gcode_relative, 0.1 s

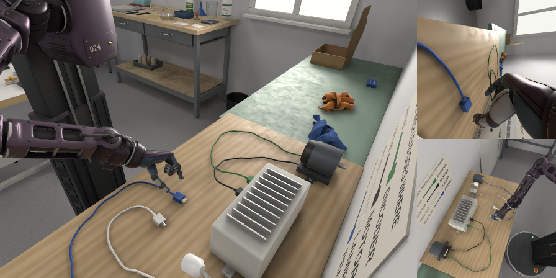R 450 -180 56, 67 -13 -73, 19 98 0, 27, tips 13 12 104, 13 66 105, 6 37 62, -8 34 56, -18 33 50. Camera 704 -568 537, -30 74 -59, 92 40 3

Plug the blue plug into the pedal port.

G91 G1 X-1.4 Y0.1 Z-3.2 A0.0 B0.0 C0.0 S27.1
